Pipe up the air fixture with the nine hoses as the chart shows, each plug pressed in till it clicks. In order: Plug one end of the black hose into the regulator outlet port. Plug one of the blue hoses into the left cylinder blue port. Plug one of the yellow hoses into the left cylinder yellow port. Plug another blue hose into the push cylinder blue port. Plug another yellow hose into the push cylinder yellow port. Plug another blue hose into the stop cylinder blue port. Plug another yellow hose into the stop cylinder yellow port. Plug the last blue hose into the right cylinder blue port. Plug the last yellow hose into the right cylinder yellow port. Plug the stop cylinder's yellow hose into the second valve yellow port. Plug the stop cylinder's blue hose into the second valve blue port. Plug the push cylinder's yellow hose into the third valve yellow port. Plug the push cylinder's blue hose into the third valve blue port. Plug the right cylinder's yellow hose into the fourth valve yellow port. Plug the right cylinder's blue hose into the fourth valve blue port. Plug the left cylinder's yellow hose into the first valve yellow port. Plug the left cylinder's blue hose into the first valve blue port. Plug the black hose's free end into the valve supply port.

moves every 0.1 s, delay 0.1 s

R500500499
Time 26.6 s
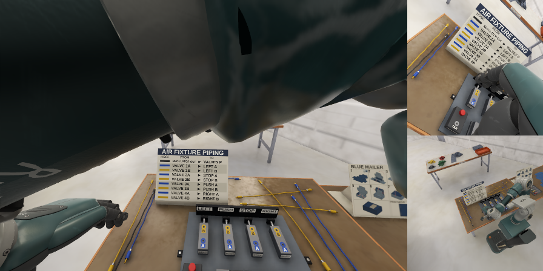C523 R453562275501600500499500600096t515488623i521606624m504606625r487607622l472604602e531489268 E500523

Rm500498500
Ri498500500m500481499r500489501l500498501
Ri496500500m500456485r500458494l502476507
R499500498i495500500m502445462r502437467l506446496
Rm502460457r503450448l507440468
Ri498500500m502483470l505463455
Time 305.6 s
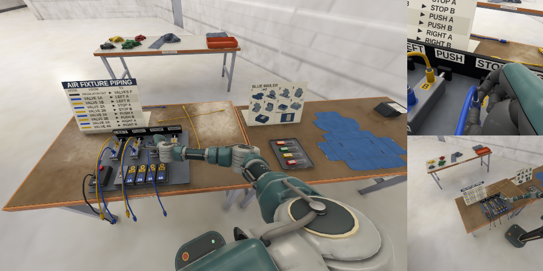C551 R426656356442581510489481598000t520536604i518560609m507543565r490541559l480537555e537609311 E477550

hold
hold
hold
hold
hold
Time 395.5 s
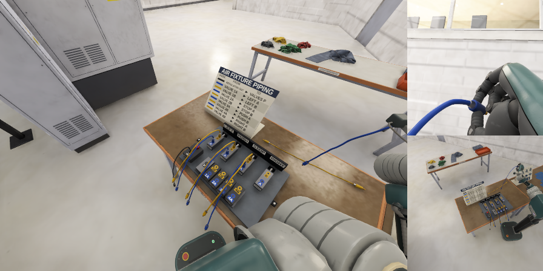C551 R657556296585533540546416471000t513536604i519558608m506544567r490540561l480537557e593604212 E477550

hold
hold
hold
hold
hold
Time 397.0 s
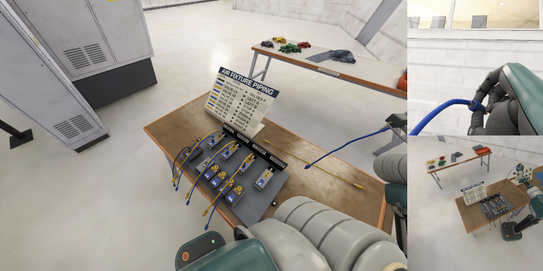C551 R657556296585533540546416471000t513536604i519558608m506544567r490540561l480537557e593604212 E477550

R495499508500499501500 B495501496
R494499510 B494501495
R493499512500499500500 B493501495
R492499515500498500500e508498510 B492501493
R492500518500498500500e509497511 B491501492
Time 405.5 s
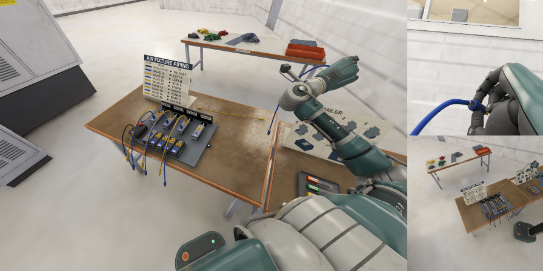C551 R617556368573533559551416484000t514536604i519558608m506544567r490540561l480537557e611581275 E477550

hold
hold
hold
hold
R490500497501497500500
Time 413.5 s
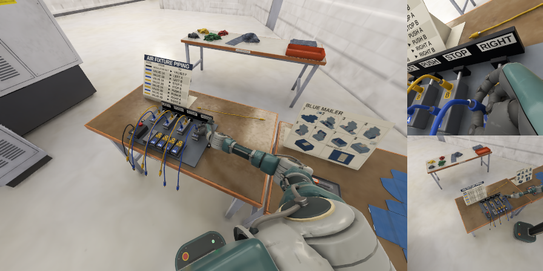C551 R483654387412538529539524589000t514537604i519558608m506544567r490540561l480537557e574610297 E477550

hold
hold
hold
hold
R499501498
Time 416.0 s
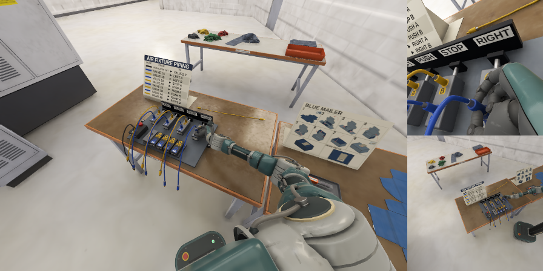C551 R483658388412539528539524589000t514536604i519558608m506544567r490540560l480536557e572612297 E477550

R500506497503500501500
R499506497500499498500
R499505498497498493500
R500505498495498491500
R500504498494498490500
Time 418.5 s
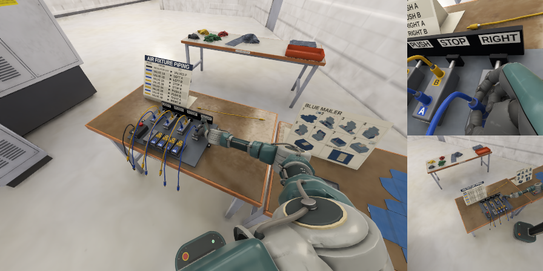C551 R483660388422559520537518591000t516536604i519558608m506544567r490540560l480536557e573603307 E477550

R503521496
hold
hold
R502514496t502516491i502482488
R502508496t501506498i501493497
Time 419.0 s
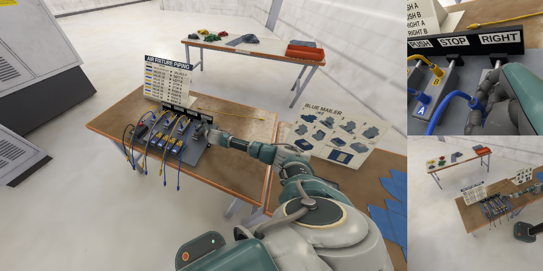C550 R483660388422559520537518591000t517536603i519558608m506544567r490540560l480536557e573603307 E477550

R501507497t500499500i499500500
R501507497499500499500t499498500i499501500
R501503498501501494500t499498500i499501500
R501499498502501490500t499497500i500501499
R501494499502501488500t499494502i499506499m500500501r500500501l500501501
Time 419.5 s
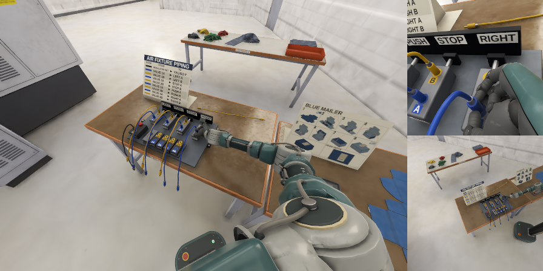C551 R484661386426564520539516591004t517534604i519561608m506544567r490540560l480536557e573603306 E477550

R501491500503501487500t500490502i499509499m500500504r500500502
R501490500503501487500t500490502i499506500m500500505r500500504
R500491499503501488500t500496501i499502500m500500505l500501500
Rt500502501l500501500
R499498499501500498500r500500502l500501500
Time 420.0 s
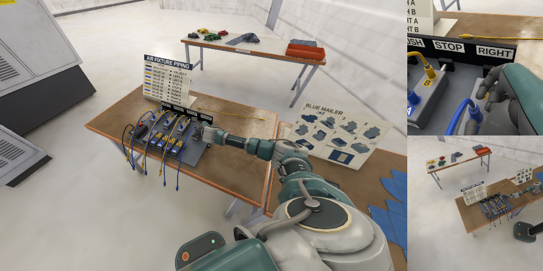C551 R485657387442578525542502591018t517523606i518568608m506543573r490540564l479537558e571600308 E477550

Rm500500501l500501501
hold
Rl500501501
hold
Rl500501501
R499498498501500500500t501504500i500495500e501497502
R498494499502500501500t501505500
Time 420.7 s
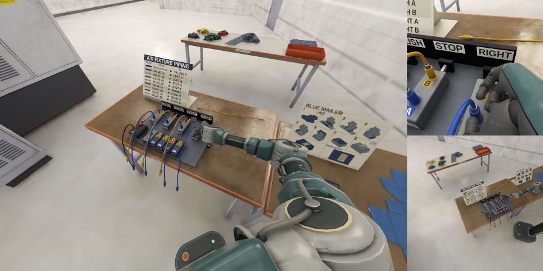C551 R485657387443578526542501591014t517526607i517568607m506543574r490540566l479539559e571600308 E477550

R498493499502499501500i501495500
R498496499t500498500i501495500
Ri501495500
Ri500495500
Ri500495500
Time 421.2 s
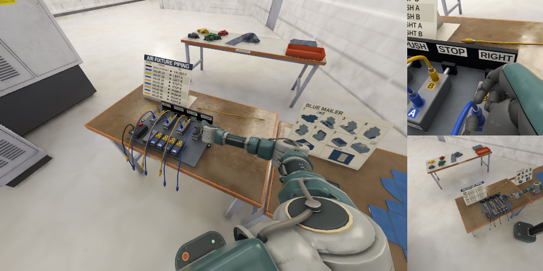C551 R485655387442577527541500591009t517527607i519560608m506543574r490540566l479539560e572600309 E477550

Ri500495500
Ri501495500
Ri501495500
Rt500503498i500498498
Rt501512496i502492494m500500498r500500498l500500498
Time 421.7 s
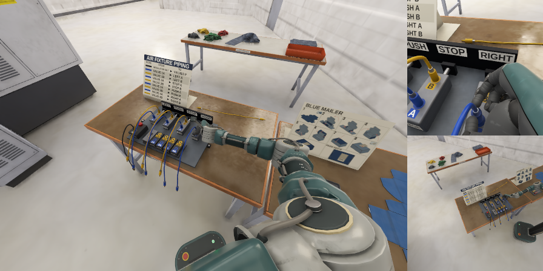C551 R485655387442577527541500591007t517527607i519554608m506543574r490540566l479539560e572600309 E477550

Rt502519492i503486489m500500497r500500497l501500497
Rt501513495i501488492m500500497
Rt501511495i501490495m500500497r500500497l501501497
Rt501513494i502488493m500500497r500500497
R501502500t502518491i503484489m500500497l500500498
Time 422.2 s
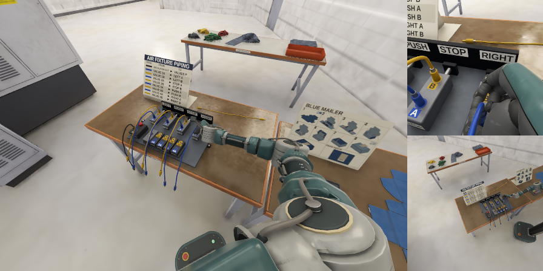C551 R484655387441577527541500591000t518537604i520547605m506543570r491540562l479540556e572600309 E477550

R501506499t502522487i504481485m500500497r499500497l500500498
R501509499t503523485i505480483m500500497l500500498
R501512499t503524485i505480482m500500497r500501497l500501498
R501515499m500500497r500501498l500501498
R502516498t503524484m500501498
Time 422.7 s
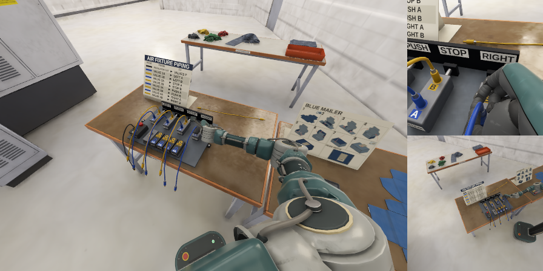C551 R484655388441576527541499591000t518537605i520547606m506544565r490541558l479540553e571600310 E477550

R502516498m500501498r500501499l500501499
R502515498l500501499
R503516497m500501499r500501499
R503518497r499501499
R503519497r499501499
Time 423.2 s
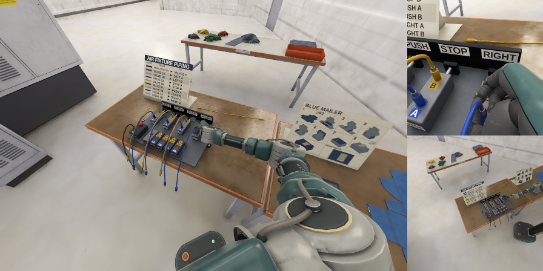C551 R484657389441576527541499591000t518537605i520547606m506545563r490542556l478542551e570601310 E477550

R503520497
hold
Rr500501500
hold
hold
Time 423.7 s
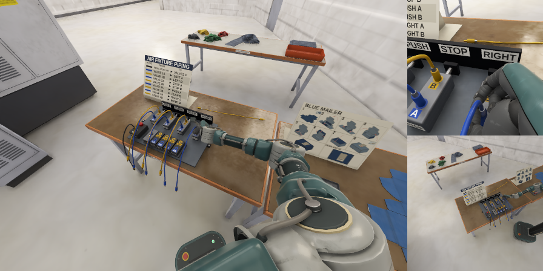C550 R484657390441576528541499591000t518537605i520547606m506545562r490543556l478542551e570601310 E477550

hold
hold
R503512497
R502505497t502516491i503489490m500500502r500499502l500499501
R502503497t500502498i499506498m500498506r500497504l501499503
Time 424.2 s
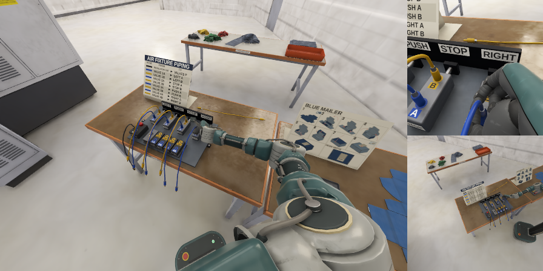C551 R484657389441576527541500591000t518537605i520547606m506545563r490543556l478542551e570601310 E477550

Rt499492501i497520501m500497508r500498508l501497506
R503501497t499488503i497522502m500499508r500499505l501498507
R504500497t498488503i497519503
R507497495t498492502i499506501m500501504r500500502l500500502
R512493492t499498500i500499500r500500502l500500501
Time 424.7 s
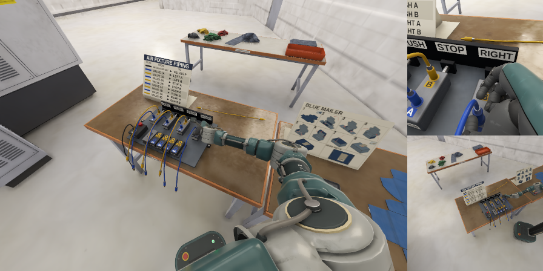C551 R485657387442577527541500591015t517526607i517570607m506543573r490541563l479539559e571601308 E477550

R520482488501500501500m500500501r500500502
R527471486
R530465485501500502500r500500501e536473491
R528463484e535469491
R525461484501499497500e530468492
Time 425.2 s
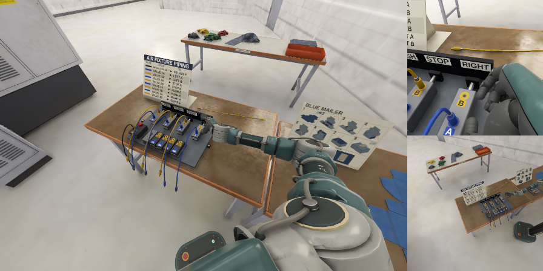C551 R498644381440575528542500591015t517525607i517568607m506543574r490540566l478539559e585593304 E477550

R521460484501498492500
R517461484500498488500
R514464484499498485500
R512466485499497483500
R512467485499497483500
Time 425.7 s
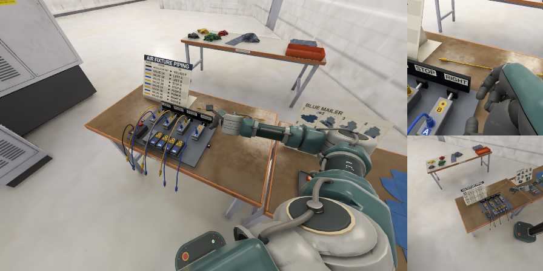C551 R509625373455585527538491592015t517526607i517568607m506543574r490540566l479539559e596578302 E477550

R512467484499497483500
R513466484499497483500
R512466484499497482500
R512467485499497482500
R512467485499497483500
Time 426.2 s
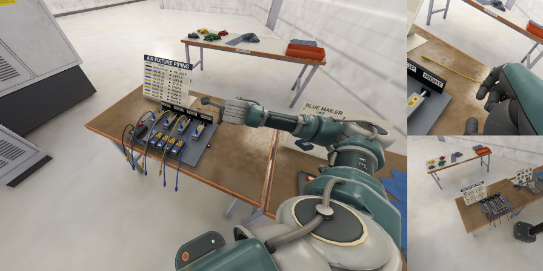C551 R518607365483595524529481594015t517526607i517568607m506543574r490540566l479539559e598570302 E477550

R512467485499497483500e500486504
R512466484499497483500
R511469485499498484500
R506481490499499490500
R501493496
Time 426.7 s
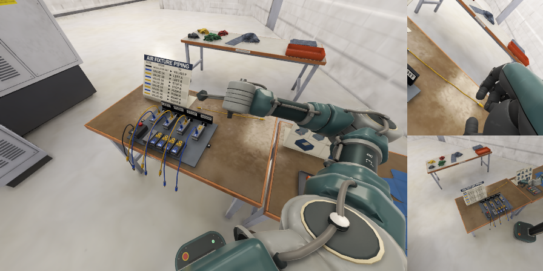C551 R526590358510597523518475595015t517526607i517568607m506543574r490540566l479539559e597564305 E477550

R499499499500500499500
hold
hold
hold
Re501507498
Re499516498
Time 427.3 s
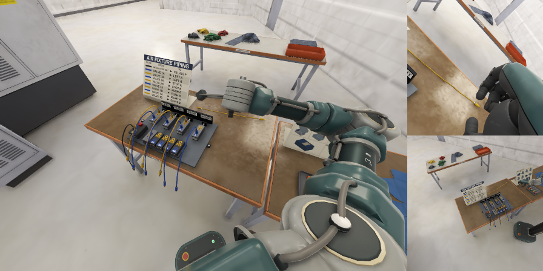C551 R526590358511597523517475595015t517526607i517568607m506543574r490540566l479539559e597564306 E477550

Re496522498
Re495524498
Re493525498
R499499498500500499500e490528499
Re489530498
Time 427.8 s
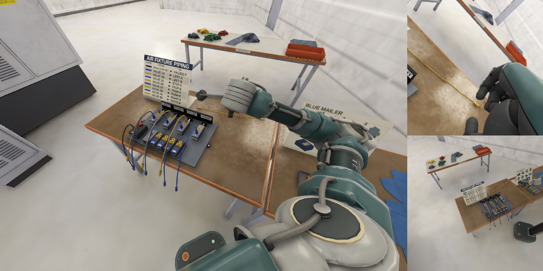C551 R526590358511597523517475595015t517526607i517568607m506543574r490540566l479539559e593576305 E477550

R499500499e487531497
Re484533496
Re481534496
Re478533496
Re484524496
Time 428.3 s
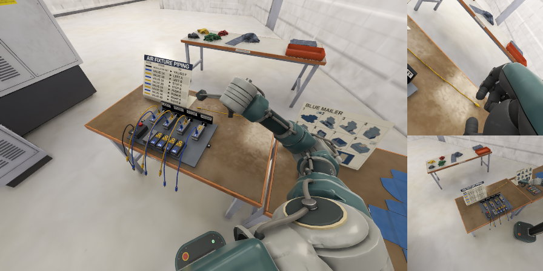C551 R526590358511597523517476595015t517526607i517568607m506543574r490540566l479539559e584593305 E477550

hold
hold
hold
B502503497
B507514486
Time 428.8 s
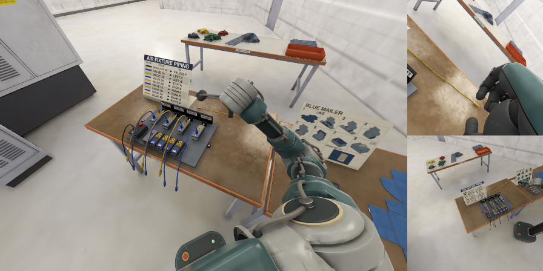C551 R526590358511597523517475595015t517526607i517568607m506543574r490540566l479539559e580599304 E477550

B514528472
R495499498 B520538462
B521540460
B517534467
B510520480
